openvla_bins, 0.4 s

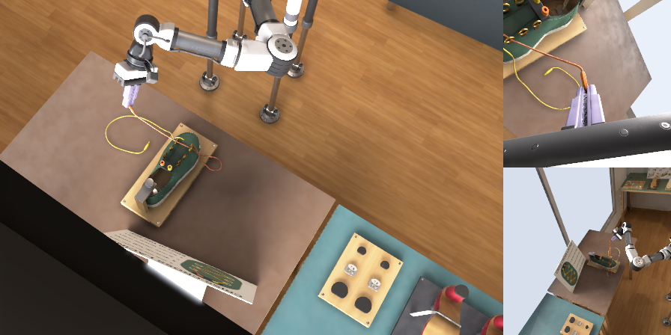R -345 -183 1623, -33 78 54, -64 24 -73, 3. Base. Camera 1699, 8 -35 -93

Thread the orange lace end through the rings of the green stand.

82 90 68 95 147 160 1 128 128 128
